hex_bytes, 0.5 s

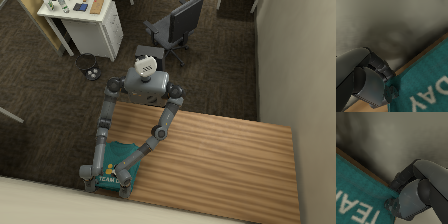R -495 1473 112, 4 97 23, -16 23 -96, 3, tips 16 40 122, 25 59 125, 6 60 125, -13 53 121. L -291 1473 80, 4 97 22, 18 -23 96, 3, tips 16 -40 122, 25 -60 125, 6 -60 126, -13 -53 121. Base. Camera 1557, 0 91 41, 100 0 0

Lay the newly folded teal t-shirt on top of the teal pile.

7FB80B7E17D47FC801A917E766A8658169038348008B58277EF88C8037FB7E57DE8447F1817A717E69B18658146FB8328007418217EC767800800800800
